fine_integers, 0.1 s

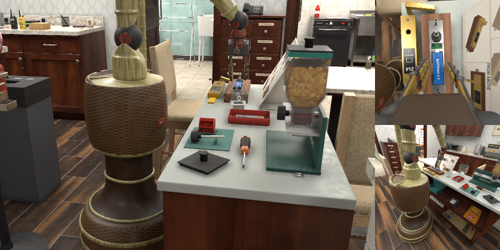R 462 289 864, -9 33 -94, 95 30 1, 50. Base. Camera 1109 -1416 1241, -45 83 -33, 88 48 0
46185,28881,86362,-16867,-22945,-3116,5027,0,0,0

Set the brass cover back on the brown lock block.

44233,29210,88746,-16854,-22950,-3090,7427,2,-1,0
